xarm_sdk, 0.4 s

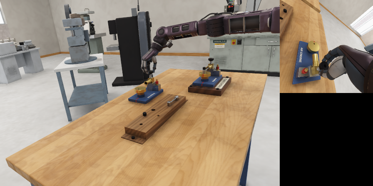R 609 -433 121, 0 0 -100, 88 48 0, 21, tips 13 21 104, 20 54 105, 6 55 105, -8 35 47, -18 35 43. Camera 504 569 379, 16 -92 -35, -99 -13 -10
arm.set_servo_cartesian([608.9, -432.9, 121.1, -179.9, 0.0, 118.4])
arm.set_gripper_position(220)
arm.move_thumb(12.8, 21.0, 104.4)
arm.move_index(20.4, 54.3, 105.4)
arm.move_middle(5.6, 54.6, 104.9)
arm.move_ring(-8.0, 35.2, 47.5)
arm.move_little(-18.1, 34.7, 43.3)

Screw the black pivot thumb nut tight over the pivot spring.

arm.set_servo_cartesian([608.9, -433.4, 117.0, -179.9, 0.1, 118.3])
arm.set_gripper_position(64)
arm.move_thumb(13.9, 35.5, 100.2)
arm.move_index(19.0, 45.7, 103.1)
arm.move_middle(4.9, 47.4, 102.1)
arm.move_ring(-8.0, 35.4, 47.3)
arm.move_little(-17.8, 34.7, 43.3)
